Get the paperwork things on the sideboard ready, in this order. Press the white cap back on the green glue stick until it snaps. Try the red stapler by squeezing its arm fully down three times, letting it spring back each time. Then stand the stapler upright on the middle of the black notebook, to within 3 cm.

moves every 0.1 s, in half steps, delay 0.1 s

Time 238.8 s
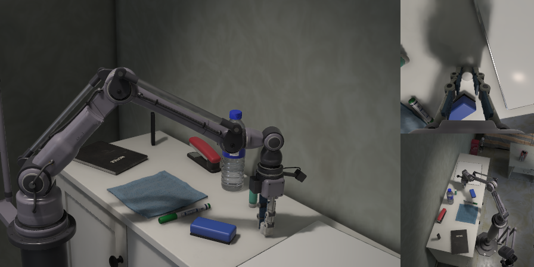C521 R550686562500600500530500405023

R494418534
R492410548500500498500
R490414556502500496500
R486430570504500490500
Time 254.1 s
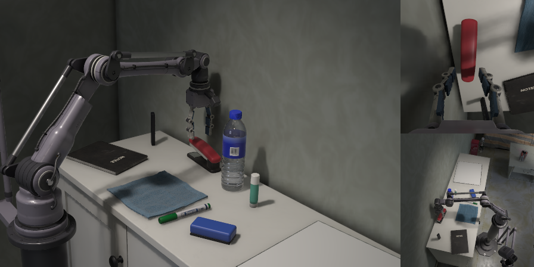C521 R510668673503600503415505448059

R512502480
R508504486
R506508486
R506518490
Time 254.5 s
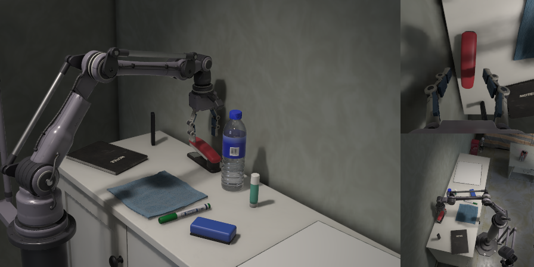C521 R512668668505600505415507448070

R504528496
R502536502
R502538502
R502538502
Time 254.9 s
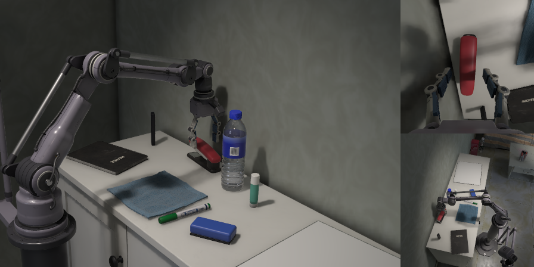C521 R513674667505600505415506448070

R502534502
R500520502
R500506500
hold
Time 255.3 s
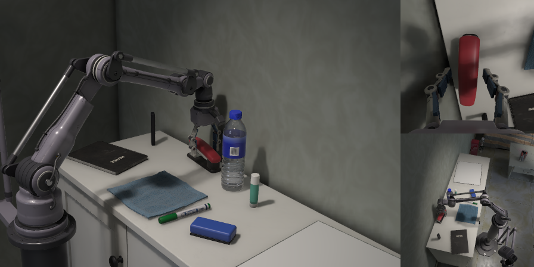C521 R513680668505600505415506448070

R500500500502500500460
R500500500502500500460
R500500500500500500460
R500500500500500500460
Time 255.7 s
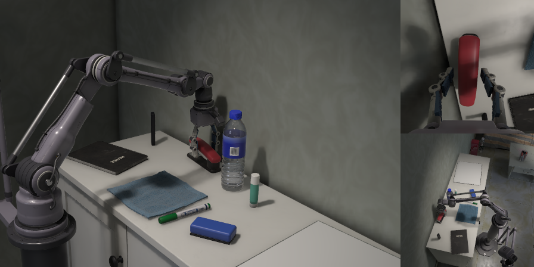C521 R513680668505600506415507448051

R500500500500500500490
R500500500500500500490
R500500500500500500490
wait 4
R500480500
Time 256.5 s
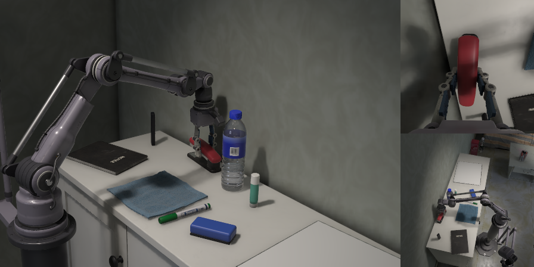C521 R513680668505600505415507448038

R496458500
R474446502500496500500
R446446504500492500500
R420464506500488500500
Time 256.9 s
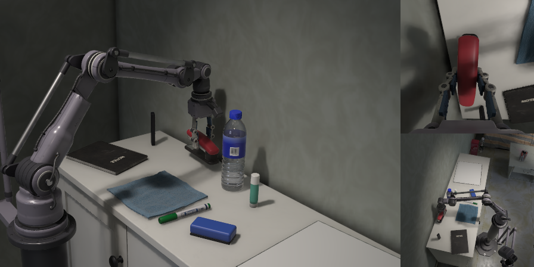C521 R510672668505600506416507446038

R404486506500486500500
R398498506500484500500
R398500506498484500500
R398500506498484500500
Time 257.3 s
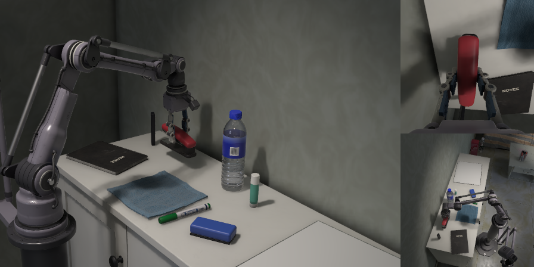C521 R489669670505600506422507438038

R398498506500484500500
R398498506500484502500
R398498506500484502500
R400498506500484500500
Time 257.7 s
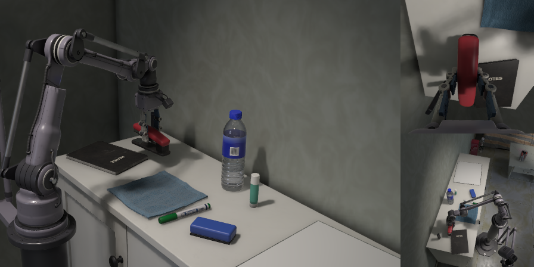C521 R470669671504600506429507430038

R400498506500484500500
R398500506500484502500
R400500506500484502500
R410506506500486500500
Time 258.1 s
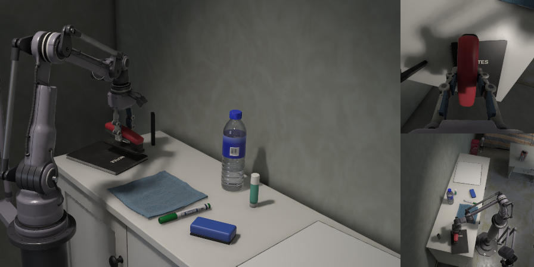C521 R445669673503600507439507421038

R426514504500488500500
R456526502
R482534502
R498532502
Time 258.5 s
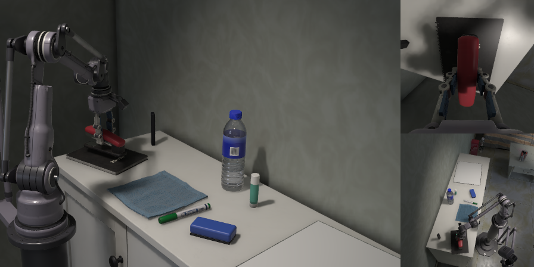C521 R432674674503600507445507417038

R500522500
R502510498
hold
R500506500
hold
R500508500500500500532
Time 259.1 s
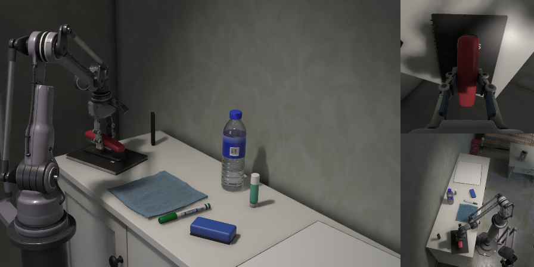C521 R432677674502600507444507417038

hold
hold
hold
hold
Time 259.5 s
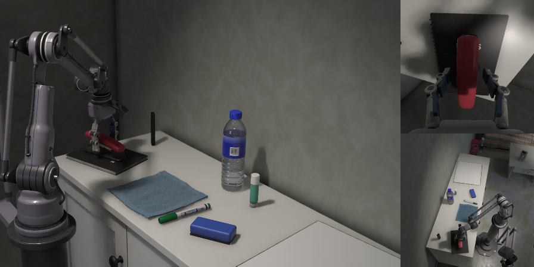C521 R432678674502600507445507417070

hold
R500496498
R500476498
R500452496
R500428496
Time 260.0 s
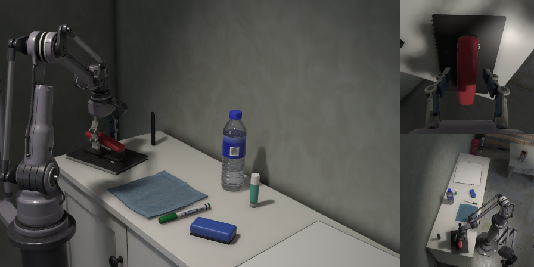C521 R432676674502600507445507417070

R500412494
R498404492
R498406492
R498422494
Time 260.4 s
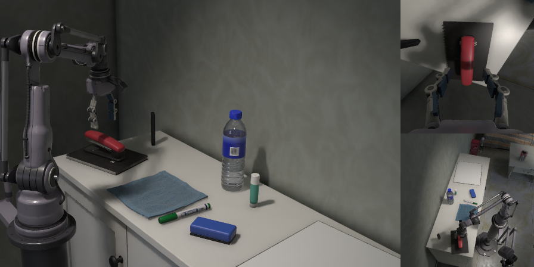C521 R432656672502600507444507417070

R500442496
R500470498
hold
hold
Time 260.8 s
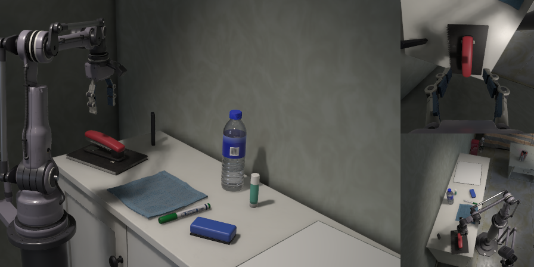C521 R431645671502600507444507417070

hold
hold
hold
hold
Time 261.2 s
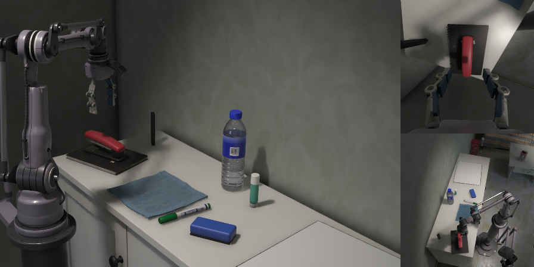C521 R431646671502600507444507417070

hold
hold
hold
hold
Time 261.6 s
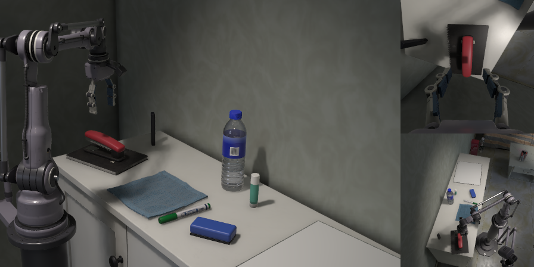C521 R431646671502600507444507417070

done
